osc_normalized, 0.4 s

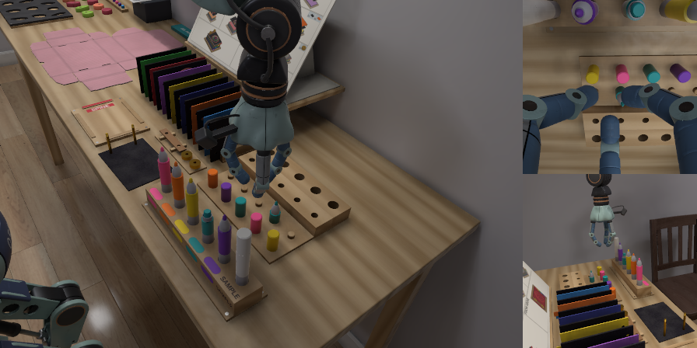R 421 -271 152, 0 2 -100, 45 89 2, 24, tips 0 -20 146, 17 10 146, -17 10 146. Base. Camera 149 -650 559, 45 62 -64, 83 -55 6

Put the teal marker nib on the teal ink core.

[0.363, 0.139, -0.324, -0.019, 0.013, -0.001, 0.63, 0.000, -0.010, 0.002, 0.007, 0.003, 0.004, -0.007, 0.003, 0.004, 0.000, 0.000, 0.000]
